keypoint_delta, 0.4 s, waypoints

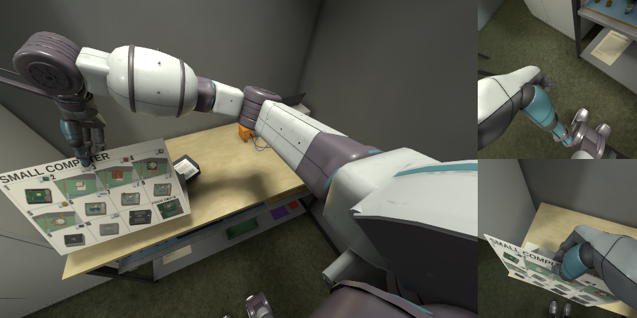R -428 342 297, -15 82 -55, -31 49 82, 0, tips 22 48 152, 30 65 154, 5 65 155. L -233 845 -151, 47 88 7, 88 -47 6, 119, tips 21 14 152, 30 -130 154, 6 -130 154. Base. Head -31 49. Camera 1496, 0 76 66, 100 0 0

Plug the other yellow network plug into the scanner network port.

R638500560503498496502499495t505541479i499473485m502483490 L500500500t500500500i500500500m500500500 B500500500
